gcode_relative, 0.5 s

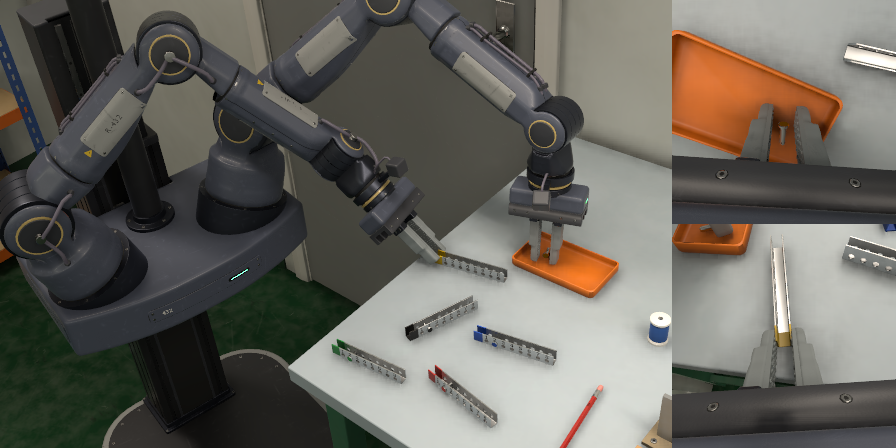R 404 309 18, 69 29 -67, 39 -92 0, 13. L 528 432 19, 6 -11 -99, -86 -50 0, 19. Camera 1279 -368 945, -69 40 -61, 57 81 -12

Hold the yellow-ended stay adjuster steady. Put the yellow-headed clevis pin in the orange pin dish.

T1 G91 G1 X0.0 Y0.0 Z0.0 A0.0 B0.0 C0.0 S0.3
T2 G91 G1 X-0.7 Y-0.2 Z12.9
